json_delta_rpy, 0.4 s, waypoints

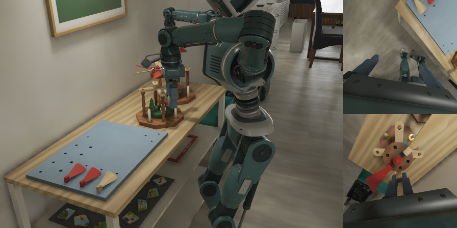R 214 -745 1076, 0 -5 -100, 93 36 -2, 14. L 329 256 1158, 0 0 -100, 0 -100 0, 110. Base. Camera 452 1349 1613, -10 -90 -42, -99 12 -3

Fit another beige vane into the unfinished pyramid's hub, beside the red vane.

{"right": {"position": {"x": 0.3, "y": 1.1, "z": -5.6}, "rotation": {"roll": 0.0, "pitch": -0.1, "yaw": 0.0}, "grip": 0.00}, "left": {"position": {"x": 0.0, "y": 0.2, "z": -0.1}}, "base": {"forward": 0.1, "left": 0.2, "turn_left": 0.0}}
